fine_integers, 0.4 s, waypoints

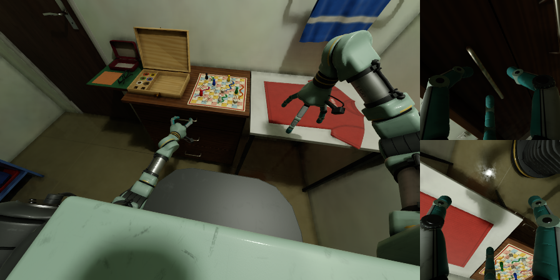R 536 -259 307, 0 0 -100, 0 100 0, 142, tips 0 -82 147, 71 41 147, -71 41 147. L 632 266 74, 94 1 -34, -34 0 -94, 70, tips 0 43 147, 37 -21 147, -37 -22 147. Base. Head 10 55. Camera 96 12 709, 56 10 -82, 17 -98 0
53574,-25930,30675,1,-31387,-3,14210,0,-8183,14668,7071,4082,14673,-7071,4080,14674,63201,26592,7360,-14641,14545,-10191,6962,0,4309,14700,3669,-2145,14692,-3705,-2151,14677,0,0,0,1742,9601

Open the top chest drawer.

53562,-25917,30679,8,-31391,6,14210,0,-8180,14669,7068,4080,14675,-7068,4079,14675,64454,26635,6974,-14713,14608,-10146,7014,0,4237,14653,3696,-2174,14697,-3739,-2198,14696,-2,-12,0,1751,9599
